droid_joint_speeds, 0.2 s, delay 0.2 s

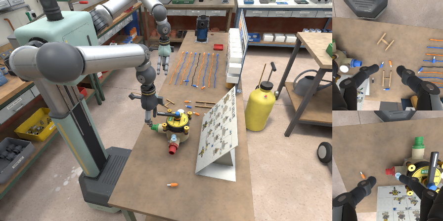R joints 111 31 -115 111 -70 11 79, 492 -142 263, 1 0 -100, 1 100 0, 43, tips 0 -31 145, 23 102 129, 0 30 146, -23 102 129. L joints 125 55 -128 121 -74 13 62, 453 303 293, 0 0 -100, -1 100 0, 33, tips 0 26 145, 23 -102 129, 0 -24 147, -23 -102 129. Torso joints 826. Base. Camera 723 -735 857, -20 73 -65, 97 23 -5

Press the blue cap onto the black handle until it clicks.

[0.22, 0.60, -0.12, 0.26, -0.15, 0.00, -0.40, 0.65, 0.000, 0.000, 0.000, 0.000, 0.000, 0.000, 0.000, 0.000, 0.000, 0.000, 0.000, 0.000, 0.00, 0.00, 0.00, 0.00, 0.00, 0.00, -0.01, 0.74, 0.000, 0.000, 0.000, 0.000, 0.000, 0.000, 0.000, 0.000, 0.000, 0.000, 0.000, 0.000, 0.002, 0.000, 0.000, 0.00]
